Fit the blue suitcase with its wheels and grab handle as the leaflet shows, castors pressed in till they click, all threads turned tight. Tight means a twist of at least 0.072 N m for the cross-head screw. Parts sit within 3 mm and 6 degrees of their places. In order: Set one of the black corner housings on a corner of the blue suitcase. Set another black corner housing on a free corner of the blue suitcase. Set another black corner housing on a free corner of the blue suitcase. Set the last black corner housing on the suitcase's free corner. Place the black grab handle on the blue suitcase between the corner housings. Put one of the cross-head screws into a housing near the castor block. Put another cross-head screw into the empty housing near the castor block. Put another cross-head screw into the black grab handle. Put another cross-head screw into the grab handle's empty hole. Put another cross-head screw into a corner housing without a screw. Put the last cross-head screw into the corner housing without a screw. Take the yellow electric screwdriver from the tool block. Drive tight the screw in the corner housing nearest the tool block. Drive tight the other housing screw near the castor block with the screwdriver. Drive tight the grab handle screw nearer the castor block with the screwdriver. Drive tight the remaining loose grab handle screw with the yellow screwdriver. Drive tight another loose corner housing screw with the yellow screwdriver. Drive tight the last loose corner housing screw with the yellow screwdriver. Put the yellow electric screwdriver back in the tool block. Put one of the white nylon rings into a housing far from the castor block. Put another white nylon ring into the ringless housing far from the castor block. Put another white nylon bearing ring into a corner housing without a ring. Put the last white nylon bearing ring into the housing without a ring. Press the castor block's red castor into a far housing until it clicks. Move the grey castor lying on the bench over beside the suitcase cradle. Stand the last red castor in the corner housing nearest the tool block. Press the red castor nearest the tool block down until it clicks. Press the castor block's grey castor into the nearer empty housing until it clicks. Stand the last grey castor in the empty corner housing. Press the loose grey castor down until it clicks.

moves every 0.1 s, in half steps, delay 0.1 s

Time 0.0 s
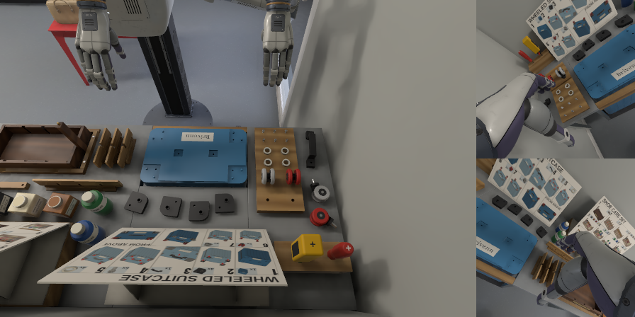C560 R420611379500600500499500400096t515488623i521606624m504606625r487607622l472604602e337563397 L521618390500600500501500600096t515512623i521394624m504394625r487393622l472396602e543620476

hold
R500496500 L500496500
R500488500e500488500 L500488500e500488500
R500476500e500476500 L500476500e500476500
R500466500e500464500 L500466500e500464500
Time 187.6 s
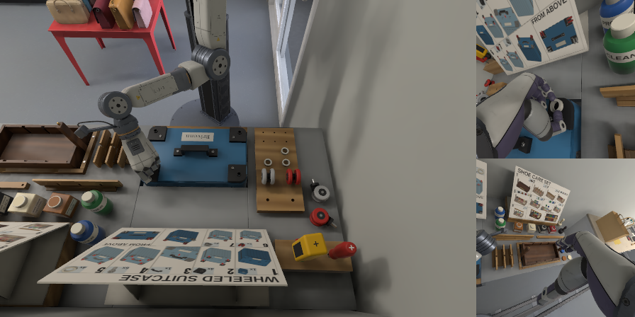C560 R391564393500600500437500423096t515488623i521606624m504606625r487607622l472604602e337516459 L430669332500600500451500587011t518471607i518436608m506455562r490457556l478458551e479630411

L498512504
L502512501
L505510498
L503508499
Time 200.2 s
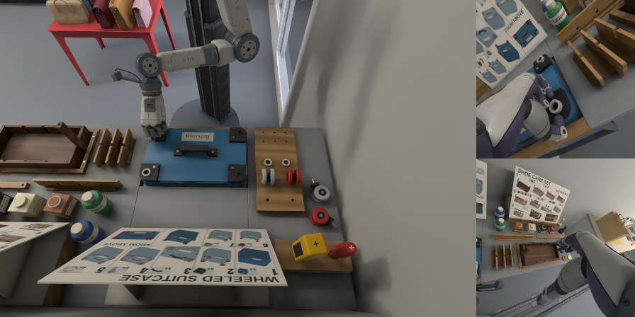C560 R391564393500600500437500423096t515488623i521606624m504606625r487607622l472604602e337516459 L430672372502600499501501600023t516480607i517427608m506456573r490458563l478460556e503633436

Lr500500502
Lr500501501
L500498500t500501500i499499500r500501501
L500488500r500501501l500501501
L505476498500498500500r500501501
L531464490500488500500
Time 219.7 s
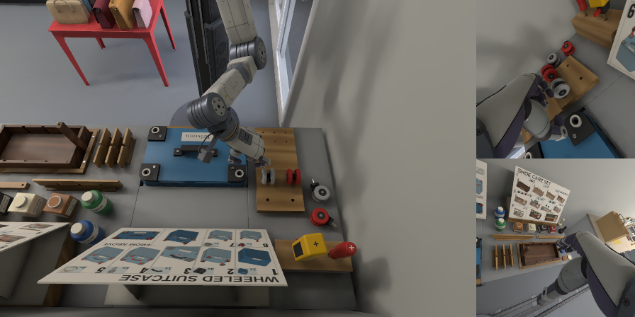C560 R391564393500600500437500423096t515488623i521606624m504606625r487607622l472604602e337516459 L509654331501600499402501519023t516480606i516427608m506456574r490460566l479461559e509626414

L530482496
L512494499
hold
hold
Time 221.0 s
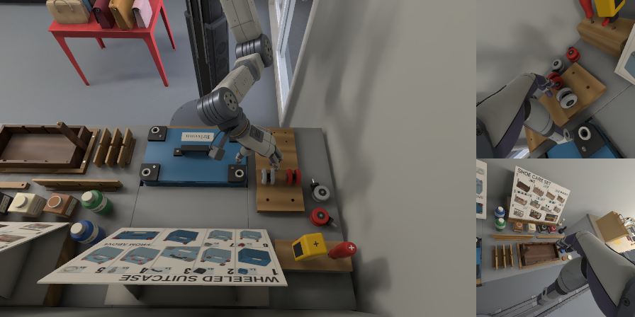C560 R391564393500600500437500423096t515488623i521606624m504606625r487607622l472604602e337516459 L514650330501600499402501519092t517508624i522397625m505406626r490460566l479461559e513624412

hold
Lm500498500
hold
L507500499500498500500t500493501i501510501m500508500
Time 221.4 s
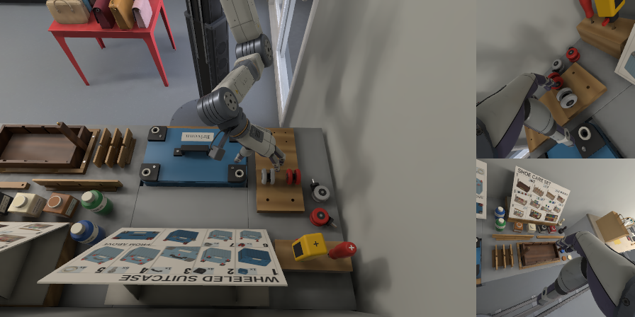C560 R391564393500600500437500423096t515488623i521606624m504606625r487607622l472604602e337516459 L514650330501600499402501519096t515512623i523395624m507394625r490460566l479461559e513624412

L538496493500492500500t499487501i501516501m500512500
L573492490500486500500t499486501i500515501m500512500
L603494486502482501500t500489501i500513500m500512500
L612500486502482501500i500506500m500512500
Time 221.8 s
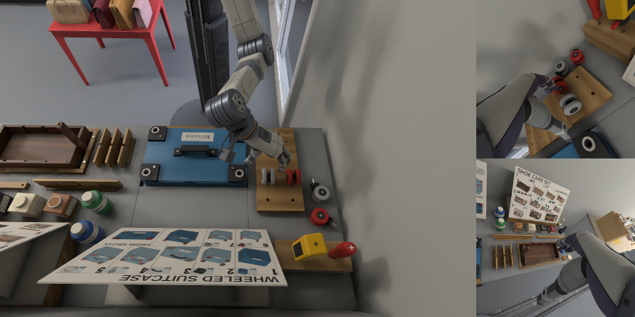C560 R391564393500600500437500423096t515488623i521606624m504606625r487607622l472604602e337516459 L521650329501600500401501514081t515502624i524409625m507404625r490460566l479461559e515623412

L596514487500482500500i500505500m500511500
L572522491500486500500t500499498i500503500m500505500e519486491
L537516495500492500500t500494499m500503500
Lt500498500i500503500m500503500
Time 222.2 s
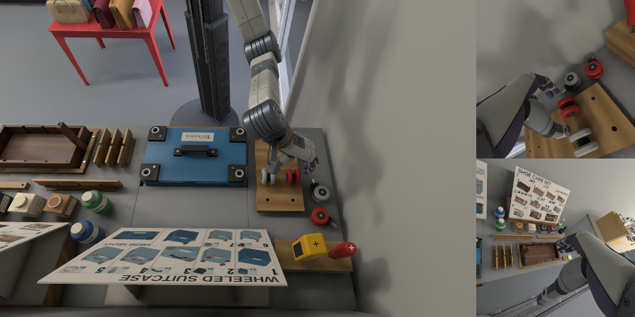C560 R391564393500600500437500423096t515488623i521606624m504606625r487607622l472604602e337516459 L541652327500600501400500502064t515496625i524416625m507417625r490460566l479461559e519619409

L500502500t500485500i499509500m500509499r500500498l500499498
Lt500498500i500501500m500501500r499500500l501500500
Lt500485499i500506500m500506499r500500498l500500499
Lt500503499i501495500m500495500r500500501l500500501
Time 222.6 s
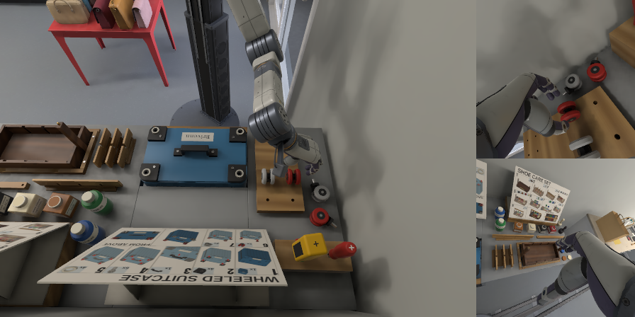C560 R391564393500600500437500423096t515488623i521606624m504606625r487607622l472604602e337516459 L543653326500600500400500500048t515485625i523423625m506423625r490460565l479461558e520619409

L500504500t500501499i500501500m500500501
L497522501498502499500t500503500i500499500m500499501
L497540501498504499500
L499544502
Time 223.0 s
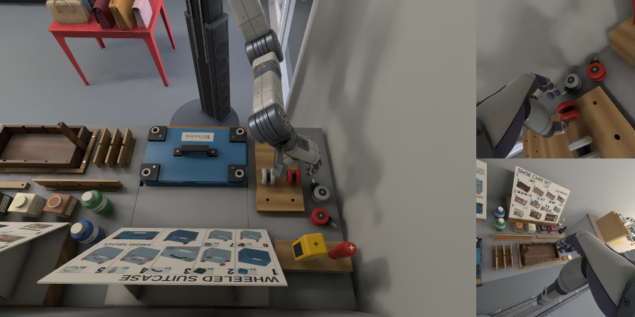C560 R391564393500600500437500423096t515488623i521606624m504606625r487607622l472604602e337516459 L543653326500600500400500500050t515486624i524421625m507420625r490460566l478461559e520619409

L500538500
L500530500
L500522500
L500512500
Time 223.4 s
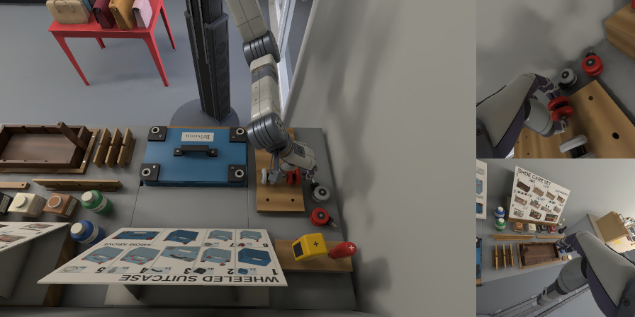C560 R391564393500600500437500423096t515488623i521606624m504606625r487607622l472604602e337516459 L542663327500600500400500502048t515485624i524422625m506422626r490460566l478461559e518621411

hold
hold
Lt500498500i500501500m500502500
Lt500495500i500505500m500506500
Lt500495500
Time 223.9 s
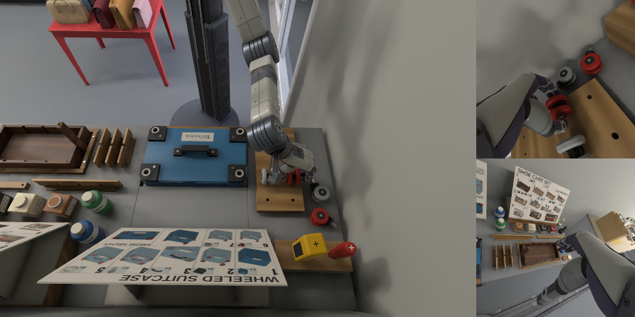C560 R391564393500600500437500423096t515488623i521606624m504606625r487607622l472604602e337516459 L542664327500600500400500502048t515485624i524422625m506422626r490460566l478461559e518621411

Lt500495500i500505500m500506500
Lt500496500i500505500m500506500
Lt500496500i500505500m500506500
Lt499496500i500505500m500503500
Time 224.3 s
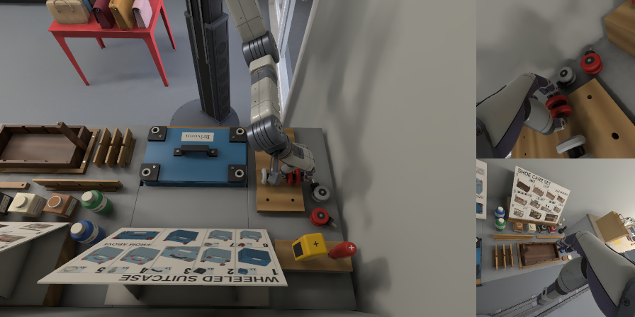C560 R391564393500600500437500423096t515488623i521606624m504606625r487607622l472604602e337516459 L542664327500600500400500502036t516479624i524428625m506429626r490460566l478461559e518621411

Lt499501500i500502500m500500499
Lt500492498i500503499m500505498r500500499
Lt501484496i499506498m499509497r500500497l500500497
Lt502478494i499509497m499511496l501500497
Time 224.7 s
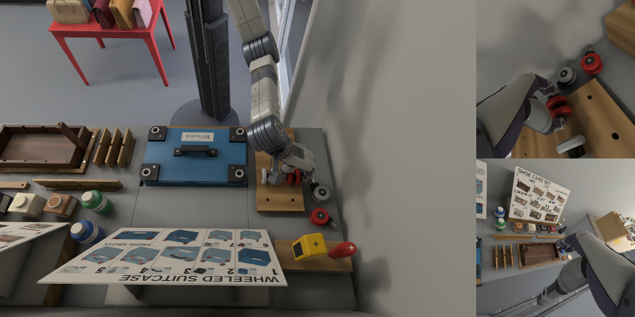C560 R391564393500600500437500423096t515488623i521606624m504606625r487607622l472604602e337516459 L542664327500600500400500502034t515479625i524431626m507431625r490460566l478461559e518621411

Lt502480495i499509498r500500497
Lt502480495m500511496r500500497l501499498
Li499509498l501499498
Lr500500497l500500498
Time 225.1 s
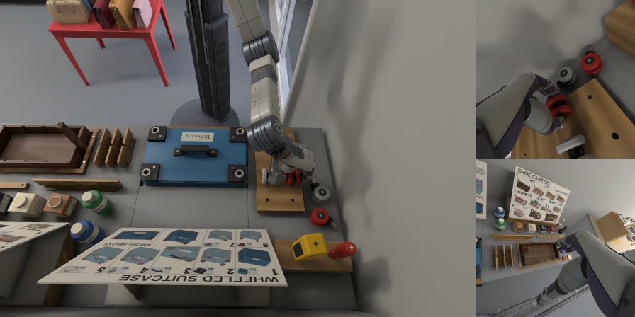C560 R391564393500600500437500423096t515488623i521606624m504606625r487607622l472604602e337516459 L542664327500600500400500502031t516477624i524431625m506432625r490460562l479460556e518621411

Lr500500497l500500498
L500494500
L500474500r500499497l500499498
L497450501500502500500
L484428501500514500500
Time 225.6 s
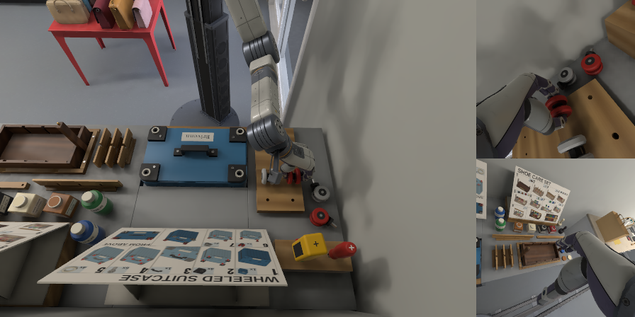C560 R391564393500600500437500423096t515488623i521606624m504606625r487607622l472604602e337516459 L542662327500600500400500502031t516477624i524431625m507432625r490460559l479460553e518621411

L466418502500528500500r499499499l500499498e527488508
L439416503500540500500
L415430503500546500500
L395456504502546501500r500499499
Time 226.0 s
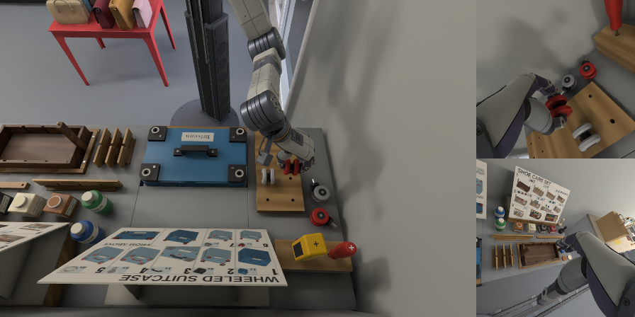C560 R391564393500600500437500423096t515488623i521606624m504606625r487607622l472604602e337516459 L536646327501600499402501519031t516477624i524431625m507432625r490459557l478458551e522619412

L383480505502544501500
L377494505502542501500e485508500
L379500504499540502500e485506495
L379500504499540502500
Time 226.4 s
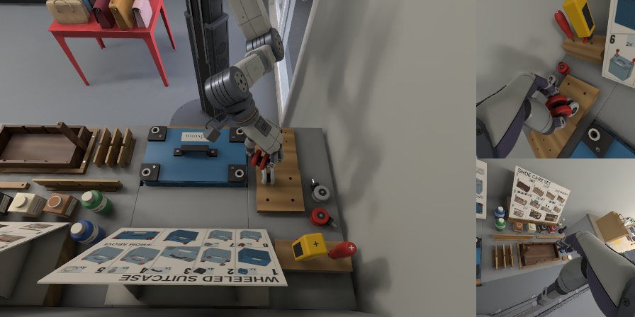C560 R391564393500600500437500423096t515488623i521606624m504606625r487607622l472604602e337516459 L512640328501600500413501549031t516477624i524431625m507432625r490458556l478458551e521620413

L379500504499540502500
L378500506502540501500
L377500505502540501500
L378500506499540502500e467504476
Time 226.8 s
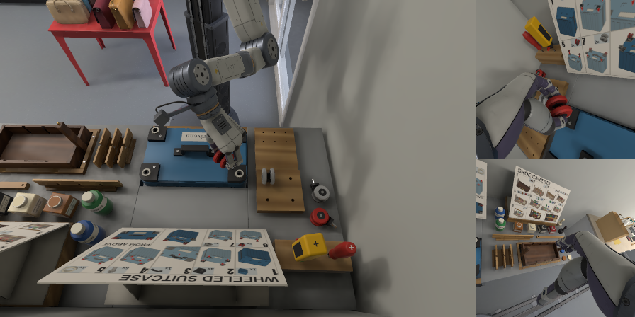C560 R391564393500600500437500423096t515488623i521606624m504606625r487607622l472604602e337516459 L487640329500600500430500572031t516477624i524431625m507432625r490458556l478458551e516622411

L381500505499538502500e466502473
L381500505501540503500
L379500504502540501500
L380500506500540500500
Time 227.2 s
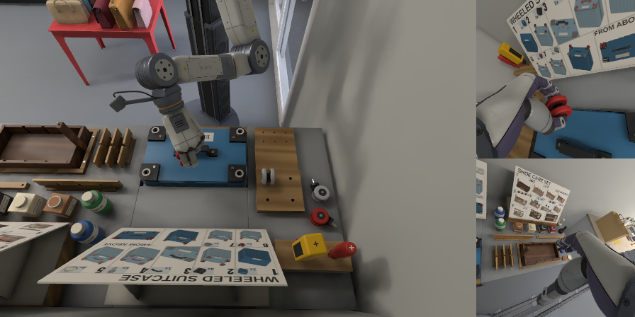C560 R391564393500600500437500423096t515488623i521606624m504606625r487607622l472604602e337516459 L462640330500600500453500588031t516477624i524431625m507432625r490458556l478458551e508623405

L378502506499540502500
L386516504499542502500
L396534505499544502500
L426552503500538500500
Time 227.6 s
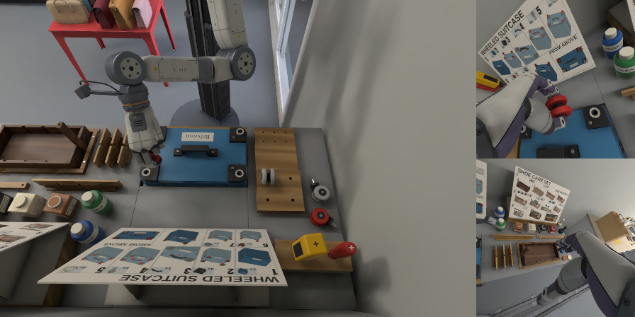C560 R391564393500600500437500423096t515488623i521606624m504606625r487607622l472604602e337516459 L438642331500600500481500598031t516477624i524431625m507432625r490458556l478458551e497623400

L459556503500528500500
L484546501
L497526501501504503500
L503512499
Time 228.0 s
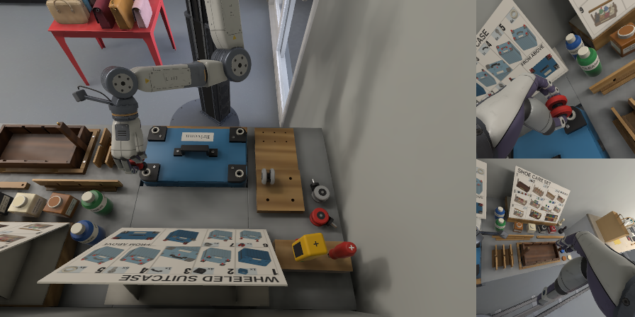C560 R391564393500600500437500423096t515488623i521606624m504606625r487607622l472604602e337516459 L426652332501600500501500600031t516477624i524431625m507432625r490458556l478458551e495624401

L503504499499500502500e508498497
hold
L500500500
hold
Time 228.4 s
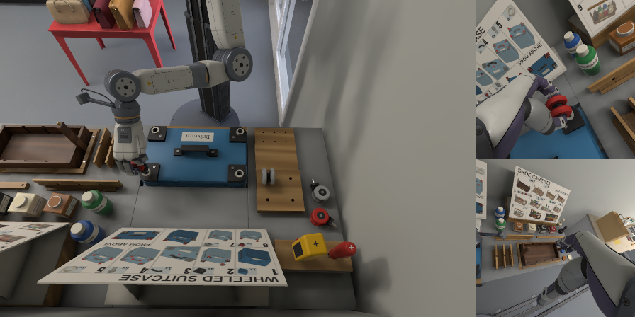C560 R391564393500600500437500423096t515488623i521606624m504606625r487607622l472604602e337516459 L427653332500600500502500600031t516477624i524431625m507432625r490458556l478458551e496624401

hold
hold
L498504499501502498500
L498508499501504498500
L497512501
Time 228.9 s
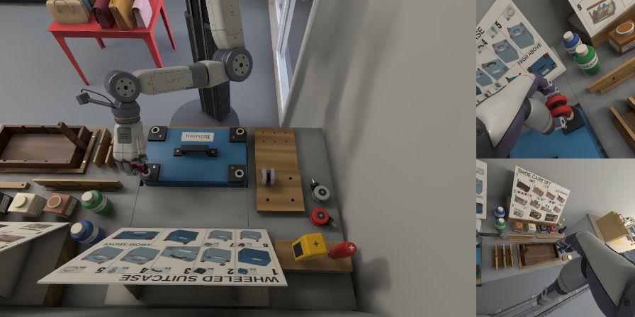C560 R391564393500600500437500423096t515488623i521606624m504606625r487607622l472604602e337516459 L426654332500600500502500600031t516477624i524431625m507432625r490458556l478458551e496624401

L499514502500502500500t501480495i499510498m499510497r500499500
L500512500
L500508500
hold
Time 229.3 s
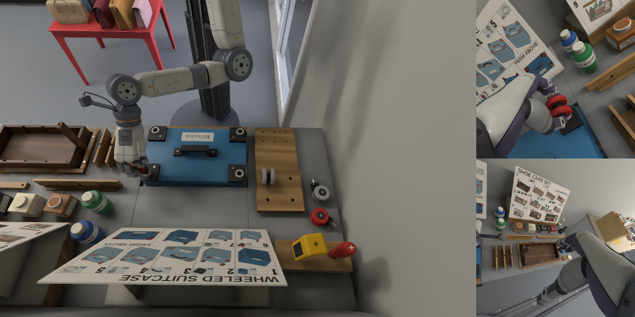C560 R391564393500600500437500423096t515488623i521606624m504606625r487607622l472604602e337516459 L426656332500600500504500600031t515477624i524431625m506432625r490457556l478458551e496625402

L500502500
hold
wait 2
L500504500t502470491i498514496m500515495l500500501
L500508500t503464486i498518494m500518493
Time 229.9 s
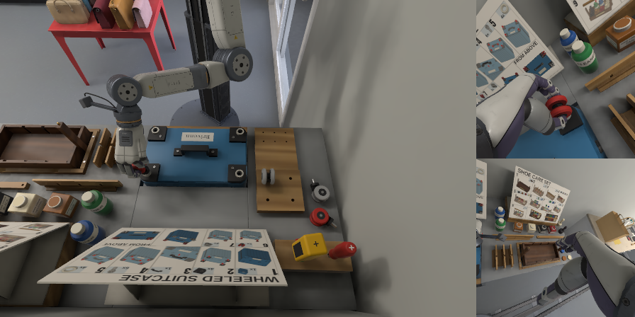C560 R391564393500600500437500423096t515488623i521606624m504606625r487607622l472604602e337516459 L426657332500600500504500600031t515477624i524431625m506432625r490457556l478458551e496625402

L500510500t504462485i498519493m499519492
L500510500i498520494m499520492
L500514500
L499518502
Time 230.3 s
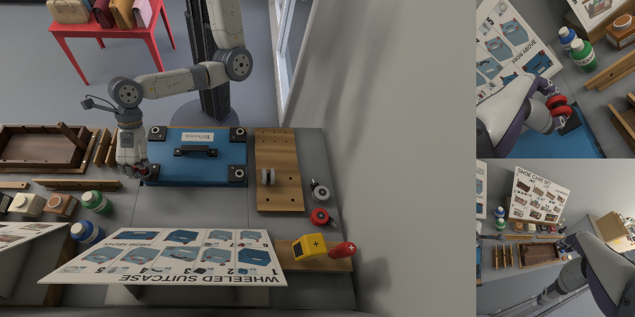C560 R391564393500600500437500423096t515488623i521606624m504606625r487607622l472604602e337516459 L426659332500600500504500600030t515477624i524432625m506432626r490457556l478458551e496625402

L501522503
L502528501
L502532501
L502534501
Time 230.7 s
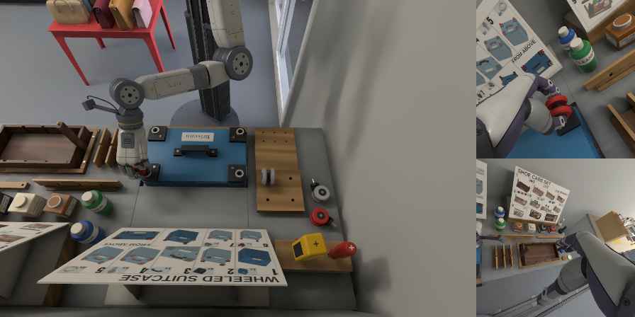C560 R391564394500600500437500423096t515488623i521606624m504606625r487607622l472604602e337516459 L426660332500600499504501600030t515477624i525433625m507433625r490457556l478458551e496625403

L502534501
hold
hold
L502520501
L502506501
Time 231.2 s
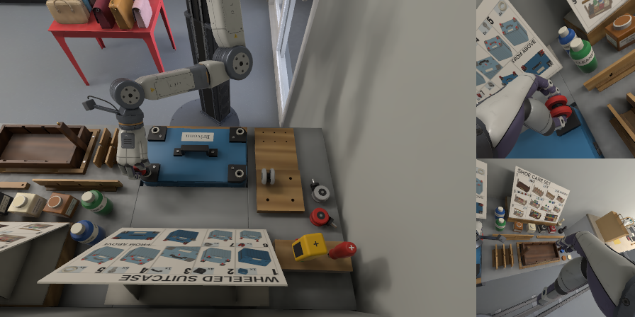C560 R391564394500600500437500423096t515488623i521606624m504606625r487607622l472604602e337516459 L426660332499600499504501600030t515477624i525433625m507433625r490457556l478458551e496625403

L502496501
L500490500
L499490502
L499490502
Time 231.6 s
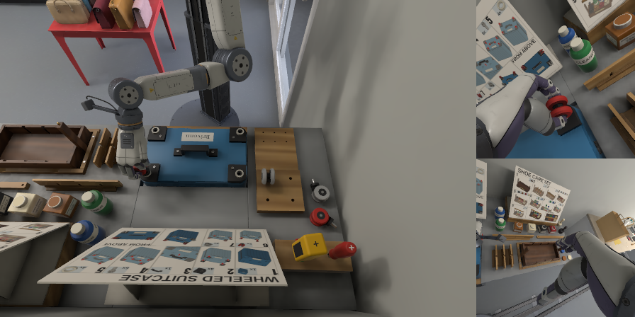C560 R391564393500600500437500423096t515488623i521606624m504606625r487607622l472604602e337516459 L426659332500600500504500600030t515477624i525433625m507433626r490457556l478458551e496625403

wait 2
Lt502470491i497514496m498515494
Lt501489498i499505499m499505498
Lt500501500i500499500m500499500
L502492501t500503500i501497500m501497500
Lt500504500i501495500m501495500
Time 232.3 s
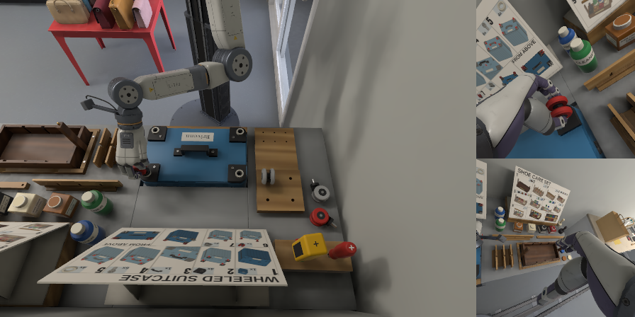C560 R391564393500600500437500423096t515488623i521606624m504606625r487607622l472604602e337516459 L426659332500600500504500600032t515479625i524432626m507431626r490457556l478458551e496625403

Lt500507499i500490499m500490499r500502503l501502502
Lt500505500i499493500m499493500r500503504l500501503
Lt500502500r500502507l501502505
Lm499500500l500501503
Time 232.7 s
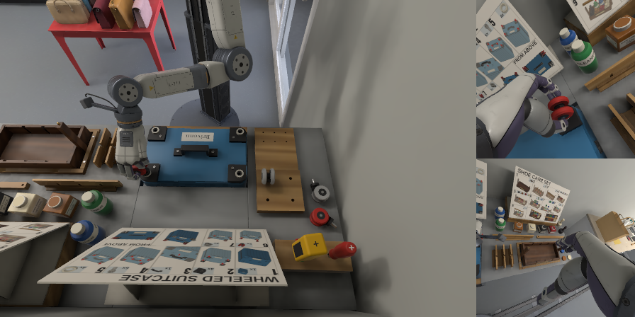C560 R391564393500600500437500423096t515488623i521606624m504606625r487607622l472604602e337516459 L426658332500600500504500600047t515485624i525423625m507423626r490459559l478460553e496625402

Lt500498500r500500504l500500502
Lr500500502l500500502
Lr500500502
Lr500500502
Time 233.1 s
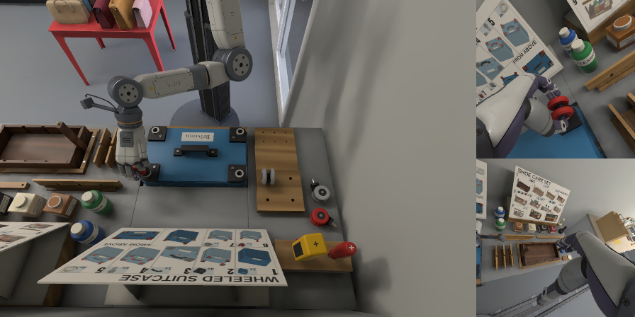C560 R391564393500600500437500423096t515488623i521606624m504606625r487607622l472604602e337516459 L426658332500600500504500600047t515484624i524422626m506423626r490460564l478460556e496625402

Ll501500502
L500492500t500511500i500490500m500489500
L500476500
L500462500
L500458500
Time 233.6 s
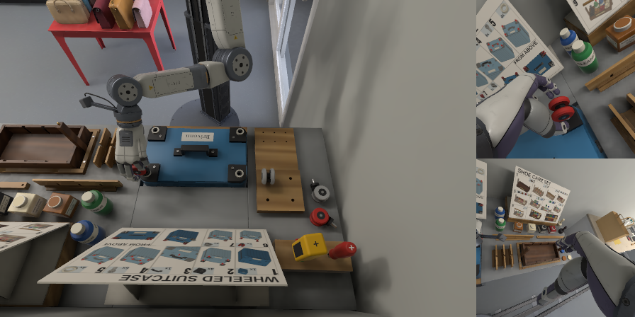C560 R391564393500600500437500423096t515488623i521606624m504606625r487607622l472604602e337516459 L426656332500600500504500600061t515491624i524415626m506415626r490460566l479460559e496625402

L521464497500490500500t500501500
L558476494501474503500e526496505
L595490491500460504500e544498518
L616496487499452506500
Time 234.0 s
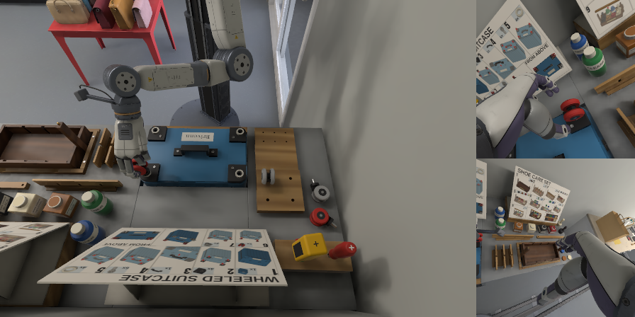C560 R391564393500600500437500423096t515488623i521606624m504606625r487607622l472604602e337516459 L431649331499600500496500600067t515495624i524413626m506412626r490460566l479460559e497624401

L622498488497448505500
L625500487497446505500
L622502488497448505500
L622502488497448505500
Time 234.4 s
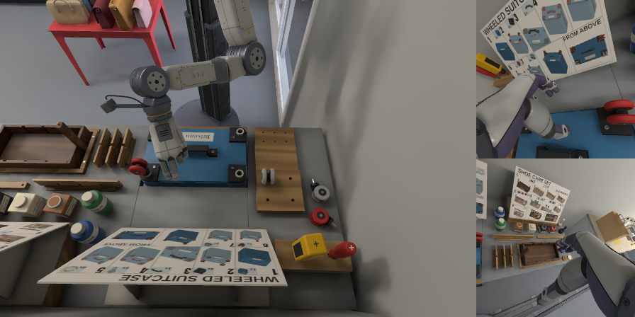C560 R391564393500600500437500423096t515488623i521606624m504606625r487607622l472604602e337516459 L456648329495600498461500592067t515495624i524413626m506412626r490460566l479460559e507624407

L624500489497448503500e531498523
L625500487497446503500e527496519
L625500487497448503500e519496515
L622502488497448503500e514498513
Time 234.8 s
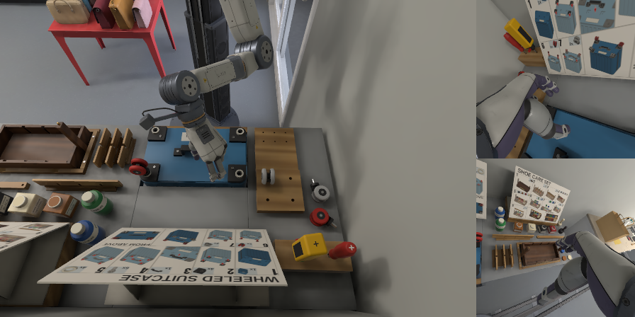C560 R391564393500600500437500423096t515488623i521606624m504606625r487607622l472604602e337516459 L481648326493600493430500571067t515495624i524413626m506412626r490460566l479460559e513624413

L621502490495448502500e512498508
L622500488493446501500e511496501
L622500488493448501500
L620500487496448500500
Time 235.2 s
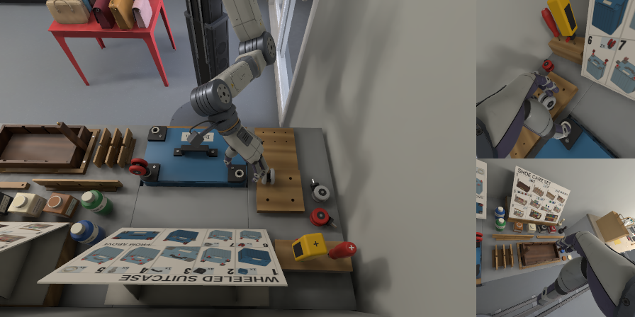C560 R391564393500600500437500423096t515488623i521606624m504606625r487607622l472604602e337516459 L503649324493599488411499545067t515495624i524413626m506412626r490460566l479460559e516624415

L622500488496448500500
L620500487494448499500
L620506487492446498500e508482468
L618518488493444497500e507478461
